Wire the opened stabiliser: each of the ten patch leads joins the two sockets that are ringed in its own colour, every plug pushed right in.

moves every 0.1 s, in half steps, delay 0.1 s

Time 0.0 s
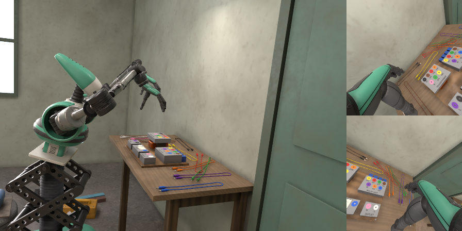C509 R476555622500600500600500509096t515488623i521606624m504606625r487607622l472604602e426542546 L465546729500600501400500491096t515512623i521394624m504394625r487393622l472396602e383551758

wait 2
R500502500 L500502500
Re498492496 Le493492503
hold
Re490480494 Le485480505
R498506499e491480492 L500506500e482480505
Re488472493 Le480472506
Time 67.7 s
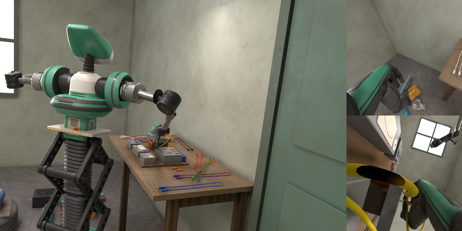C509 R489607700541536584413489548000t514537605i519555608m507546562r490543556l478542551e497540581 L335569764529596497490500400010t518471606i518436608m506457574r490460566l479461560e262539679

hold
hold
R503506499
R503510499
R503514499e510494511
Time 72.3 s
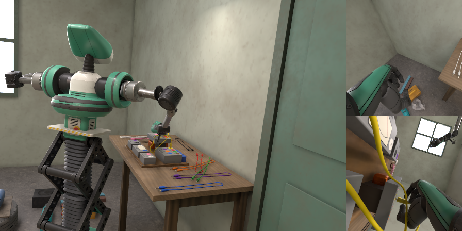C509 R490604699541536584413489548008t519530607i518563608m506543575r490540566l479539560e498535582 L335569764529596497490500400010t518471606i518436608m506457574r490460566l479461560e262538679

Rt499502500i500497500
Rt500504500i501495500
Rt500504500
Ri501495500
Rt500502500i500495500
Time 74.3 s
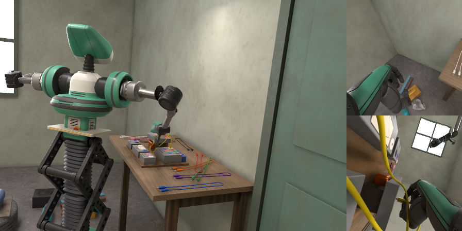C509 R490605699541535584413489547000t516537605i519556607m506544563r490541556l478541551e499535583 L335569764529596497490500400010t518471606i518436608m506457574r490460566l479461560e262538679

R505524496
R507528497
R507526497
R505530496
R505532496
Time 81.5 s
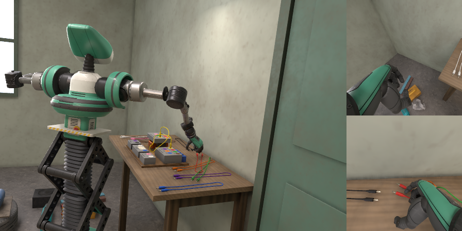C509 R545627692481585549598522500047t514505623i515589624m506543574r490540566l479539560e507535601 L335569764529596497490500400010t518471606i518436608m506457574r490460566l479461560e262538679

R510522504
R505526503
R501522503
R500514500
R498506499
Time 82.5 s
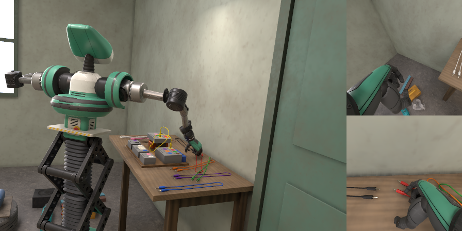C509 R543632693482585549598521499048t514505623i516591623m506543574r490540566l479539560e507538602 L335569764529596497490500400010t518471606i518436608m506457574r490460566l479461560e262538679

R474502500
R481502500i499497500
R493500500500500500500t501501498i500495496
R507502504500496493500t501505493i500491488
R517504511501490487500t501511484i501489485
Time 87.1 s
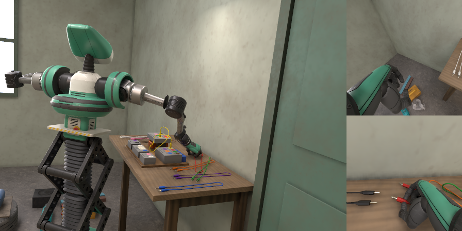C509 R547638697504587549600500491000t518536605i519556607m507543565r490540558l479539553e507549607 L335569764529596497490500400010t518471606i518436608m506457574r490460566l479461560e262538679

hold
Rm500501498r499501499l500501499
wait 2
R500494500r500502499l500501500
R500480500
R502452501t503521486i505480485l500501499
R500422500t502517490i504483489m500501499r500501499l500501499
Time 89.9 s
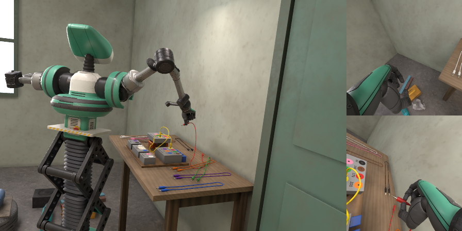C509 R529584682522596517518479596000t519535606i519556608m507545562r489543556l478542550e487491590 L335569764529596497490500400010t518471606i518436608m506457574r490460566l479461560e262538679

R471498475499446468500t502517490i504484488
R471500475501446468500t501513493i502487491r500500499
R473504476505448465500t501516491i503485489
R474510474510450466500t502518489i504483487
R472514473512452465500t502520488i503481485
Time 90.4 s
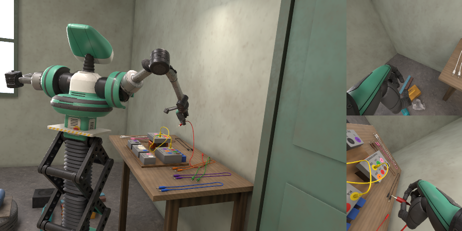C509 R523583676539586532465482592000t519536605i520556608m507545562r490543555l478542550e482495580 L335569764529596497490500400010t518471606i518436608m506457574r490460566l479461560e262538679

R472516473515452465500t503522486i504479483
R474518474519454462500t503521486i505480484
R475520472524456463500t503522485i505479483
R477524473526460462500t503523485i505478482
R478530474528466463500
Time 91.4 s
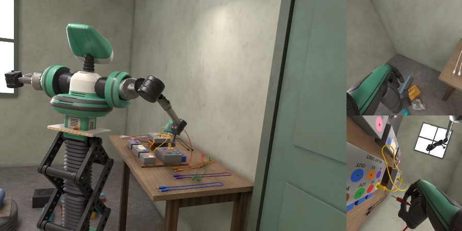C509 R511597666542537583411496546000t519536606i519556608m507545562r490543555l478542550e477526561 L335569764529596497490500400010t518471606i518436608m506457574r490460566l479461560e262538679

R500534500t501511494i503488492
R500518500m500500501r500499500l501500501
Rt501510495i503489493r500499501
R500502500
hold
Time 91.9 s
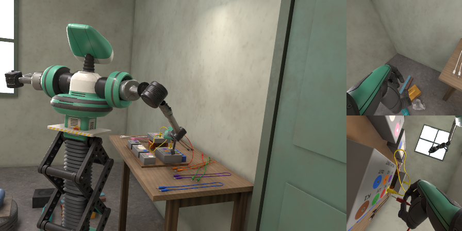C509 R511605666541536584411496545000t519535606i518556608m507545562r490543555l478542550e480531563 L335569764529596497490500400010t518471606i518436608m506457574r490460566l479461560e262538679

hold
hold
hold
hold
hold
R498514499504500490500
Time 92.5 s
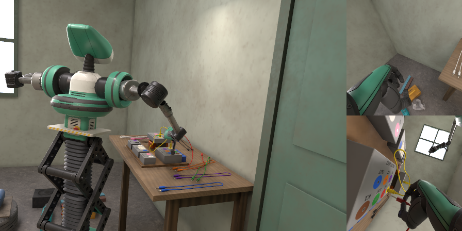C509 R511605666541537583411496546000t519535606i519556608m507545562r490543556l478542550e480531563 L335569764529596497490500400010t518471606i518436608m506457574r490460566l479461560e262538679

R497528498506500483500
R498528499504500486500
R501522498
R500514500
R498512499
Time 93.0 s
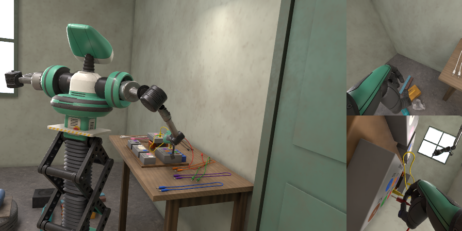C509 R511610665544531584411502546000t519535606i519556608m507545562r490543556l478542550e480535562 L335569764529596497490500400010t518471606i518436608m506457574r490460566l479461560e262538679

R500508500
R500504500
R500502500
hold
hold
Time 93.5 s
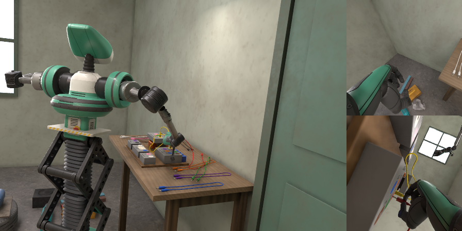C509 R511612665544531584411502546000t519535606i519556608m507545562r490543556l478542550e480536563 L335569764529596497490500400010t518471606i518436608m506457574r490460566l479461560e262538679

hold
R500504500
R500510500
R500514500
R501516498t500511494i503488491
R501516498t500514492i503486489
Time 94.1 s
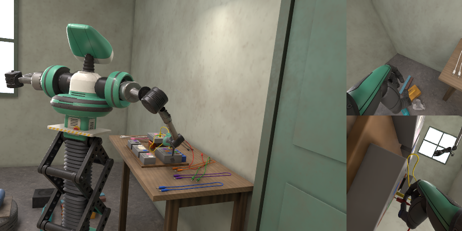C509 R511613665544531584411502546000t519535606i519556608m507545562r490543556l478542550e481537563 L335569764529596497490500400010t518471606i518436608m506457574r490460566l479461560e262538679

R500514500t502516491i504483488
R500512500t503518489i505481485
R501508498t504521487i505480483
R501502498t504523485i506478481
R501498498
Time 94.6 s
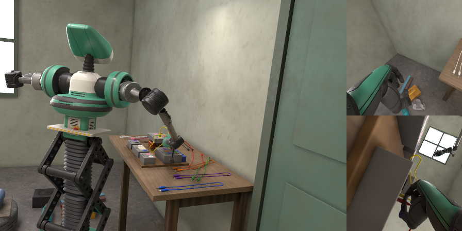C509 R511615665544531584411502546000t517536606i519556608m507545562r490543556l478542550e482539564 L335569764529596497490500400010t518471606i518436608m506457574r490460566l479461560e262538679

R500496500
Rt503521487i505479483
Rt503519489i505481485
Rt502514492i504484488m500500499r500501499
Rt501511494i503488491
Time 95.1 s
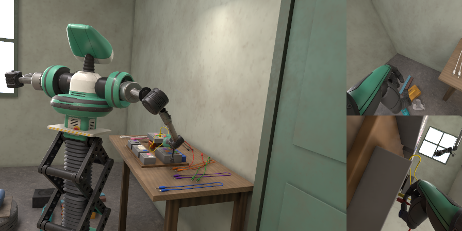C509 R511615665544531584411502546000t518536606i519556608m507545562r490543556l478542550e481538564 L335569764529596497490500400010t518471606i518436608m506457574r490460566l479461560e262538679

Rt501509495i503489492
Rm500500501
Rr500499500
Rt501507497i502492495
Rt500502499i500498499m500500499r500500499
Rt500499500i500501500r500501500
Rt500499500i500502500
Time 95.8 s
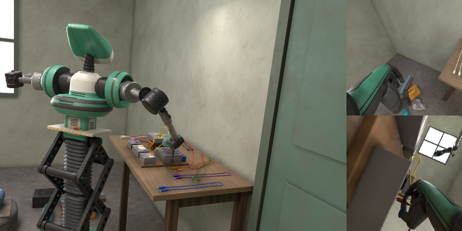C509 R511615665544531584411502546001t518535606i519556608m507545562r490543555l478542550e481538564 L335569764529596497490500400010t518471606i518436608m506457574r490460566l479461560e262538679

R500500500t500498500i500502500
Rt500497501i500502500
Rt500496500i499503500
Rt500498500i499504500m500499503r500499502l500499501
Rm500499506r500497504l501498505
Rr500496505l500498504
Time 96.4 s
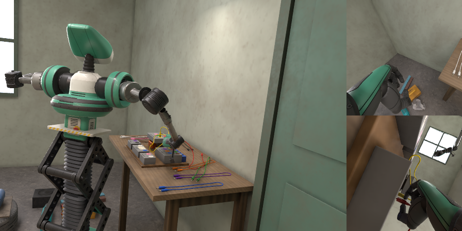C509 R511615665544531584411502546008t518530606i518561608m507545562r490544556l478542551e481538564 L335569764529596497490500400010t518471606i518436608m506457574r490460566l479461560e262538679

R500496500499500502500i500501500m500500506r500499504l501498506
R500486500496502510500t499501500m500500506r500500504
R499480497495504516500m500500506r500500504l501500504
R499486497497504512500m500499504r500500502l500500502
Rm500500502r500500502
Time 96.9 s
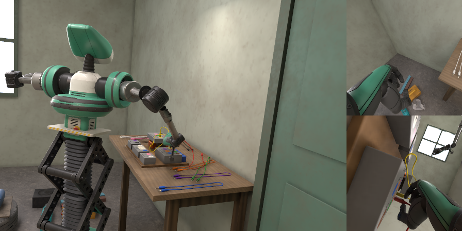C509 R511613665543535583412498547008t517531606i518563608m507544572r490541563l479539558e481535564 L335569764529596497490500400010t518471606i518436608m506457574r490460566l479461560e262538679

R500498500r500500502l500500501
Rt500503500i500496500
Rt500505500i500495500
Ri500495500
Ri500495500
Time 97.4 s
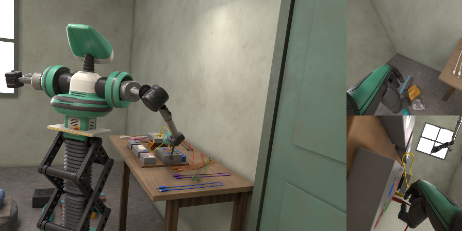C509 R511612665543536583412496547002t517535606i518559608m507544574r490541566l479539560e481535563 L335569764529596497490500400010t518471606i518436608m506457574r490460566l479461560e262538679

Rt501497500i501495500
Ri501495500
Rt500498500i500499499
Rt500508497i501494496m500500499r500500499l500500499
Rt502517491i503486490m500500497r500500497l500500497
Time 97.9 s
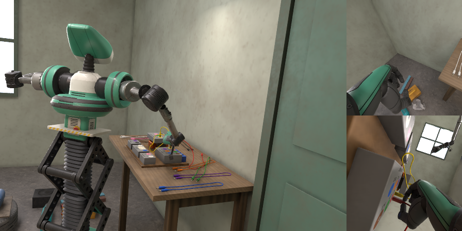C509 R511612665543536583412496547001t518533606i519554608m507544574r490541566l479539560e481535563 L335569764529596497490500400010t518471606i518436608m506457574r490460566l479461560e262538679

Rt503524485i505480484l501500497
R500502500t503520488i505482486m500500497r500500497
R502506501t503521486i505480484m500500497r500500497l501501497e498510499
R503512499t503522485i505478483m500500497
R503516499t504523483i506477481m500500497r500500497l500500498
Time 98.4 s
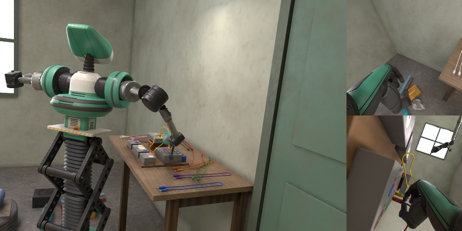C509 R511612665543536583412496547000t517537606i519554608m507544569r490541561l479540555e481535563 L335569764529596497490500400010t518471606i518436608m506457574r490460566l479461560e262538679

R503520499m500500497r500500497l500500498
R504522498m500500497l500500498
R504528498m500500497r499501497l500501498
R506534499
R506538499t504523483m500501498l500501499
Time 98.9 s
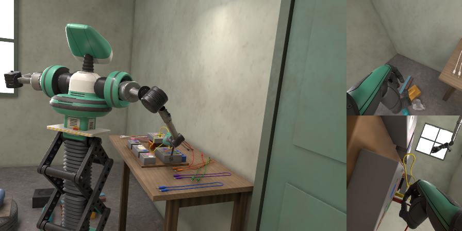C509 R511613665543535583412496547000t517537606i519554608m507544565r490541557l479540552e481537564 L334569764530595497490500400010t518471606i518436608m506457574r490460566l479461560e262538679

hold
R508504503499500502500r500502499l500501499
hold
R506506506503500499500
hold
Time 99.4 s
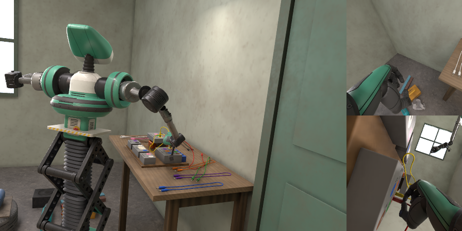C509 R511613665542536583412495547000t517537606i519554608m507545563r490543556l478542551e481536564 L335569764529596497490500400010t518471606i518436608m506457574r490460566l479461560e262539679

R505506503
R505504503
hold
R503502502
R503500502
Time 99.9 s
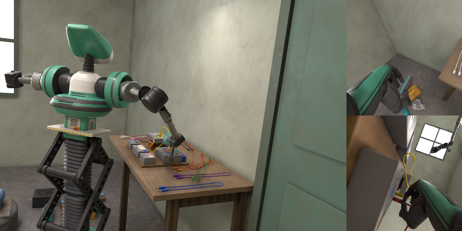C509 R511613665543535583412495547000t517537606i519554608m507545563r490543556l478542551e481537563 L335569764529596497490500400010t518471606i518436608m506457574r490460566l479461560e262538679

R502500501
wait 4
R500500500
hold
hold
hold
Rt502515490i503485489
Rt500503499i500497499
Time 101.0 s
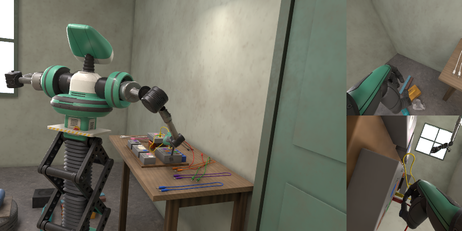C509 R511613665543535583412495547000t517537606i519554609m507545563r490543556l478542551e481536563 L335569764529596497490500400010t518471606i518436608m506457574r490460566l479461560e262538679

Rt500499500i500501500
Rt500498500i500502500
Rt500497500i500503500
Rt500496500i499503500
Rt500493501i498510499m500499503r500498502l500499502
Rt500494500i498511499m500499506r500497504l501498503
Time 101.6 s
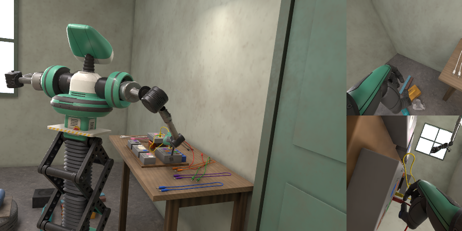C509 R511613665543535583412495547002t517534606i519556609m507545563r490543556l478542551e481537563 L335569764529596497490500400010t518471606i518436608m506457574r490460566l479461560e262538679

Rt500497500i499507499r500498506l501498506
Ri500502500m499500506l500500504
R499498497i500499500m499500505r500500503l500500503
R496492488m500500504r500500502l500500502
R490484479m500500502r500500502
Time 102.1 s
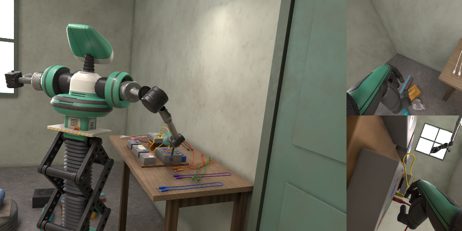C509 R511613665543535584412495547011t517529606i517566608m506544571r490541562l478540557e481536563 L335569764529596497490500400010t518471606i518436608m506457574r490460566l479461560e262538679

R485470472m500500502r500500502
R486460474r500500502l501500501
R489456484r500500502
R496458495
R500468500l500499501
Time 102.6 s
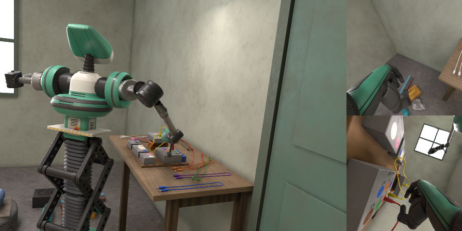C509 R508605659543535583412496547010t517529606i517565608m506544574r490540565l479540559e474529559 L335569764529596497490500400010t518471606i518436608m506457574r490460566l479461560e262538679

R501480498
R500490500
L500500500
hold
hold
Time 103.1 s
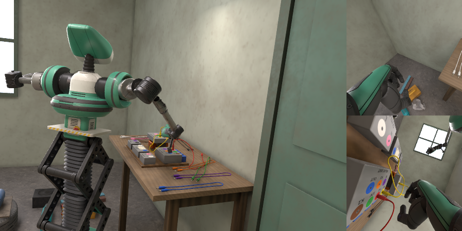C509 R508600659543535584412495547010t517529606i517565608m506544574r490540566l478539560e473526558 L335569764529596497490500400010t518471606i518436608m506457574r490460566l479461560e262538679

B499502500
B494507500
B487516500
B481524500
B479528500
B480527500
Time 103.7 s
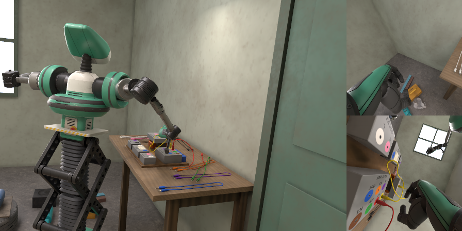C509 R502601657542535584412495547010t517529606i517565608m506544574r490540566l478539560e466526556 L329569762529596497490500400010t518471606i518436608m506457574r490460566l479461560e255538677

B484521500
B491512500
R511506502
hold
hold
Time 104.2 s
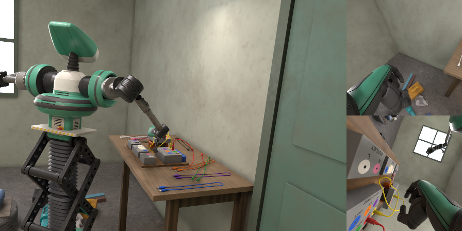C509 R489600653543535584412496547010t517529606i517565608m506544574r490540566l478539560e455526552 L316569758530595497490500400010t518471606i518436608m506457574r490460566l479461560e244538673

hold
hold
hold
hold
hold
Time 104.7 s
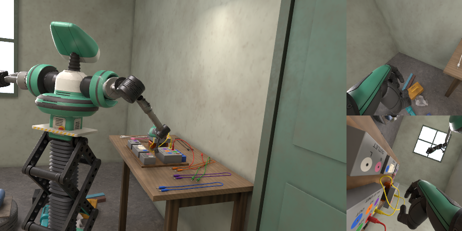C509 R490600653543535584412496547010t517529606i517565608m506544574r490540566l478539560e455526553 L317569759529596497490500400010t518471606i518436608m506457574r490460566l479461560e244538673

hold
hold
R503496502498504503500
R509494508494508510500
R521492516487514520500
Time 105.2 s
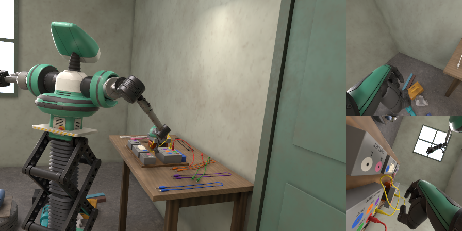C509 R491600653543536583412495548010t517529606i517565608m506544574r490540566l478539560e455526553 L317569759529596497490500400010t518471606i518436608m506457574r490460566l479461560e244538673

R533488523484522530500
R542484531479528537500
R547482534476534542500
R550484537475538543500
R550486537478540543500
